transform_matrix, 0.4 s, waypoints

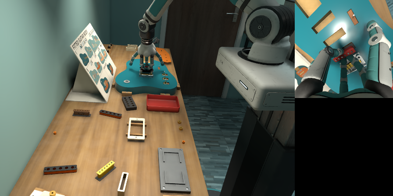R 372 -544 74, -8 -19 -98, 7 98 -19, 11, tips 0 -14 146, 89 -29 145, 8 11 146, -8 11 146, -89 -29 145. Base. Camera 527 747 600, -12 -87 -49, -99 9 7
matrix: -0.994 0.070 -0.080 0.372 0.085 0.978 -0.189 -0.544 0.065 -0.195 -0.979 0.074; gripper: 0.011; thumb: 0.000 -0.014 0.146; index: 0.089 -0.029 0.145; middle: 0.008 0.011 0.146; ring: -0.008 0.011 0.146; little: -0.089 -0.029 0.145
base: 0.000 0.000 0.000

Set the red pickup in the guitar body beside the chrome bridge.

matrix: -0.994 0.071 -0.081 0.374 0.085 0.978 -0.190 -0.543 0.066 -0.196 -0.978 0.069; gripper: 0.001; thumb: 0.000 -0.003 0.140; middle: 0.007 0.003 0.142; ring: -0.007 0.002 0.142; little: -0.090 -0.029 0.145
base: 0.000 0.001 0.000
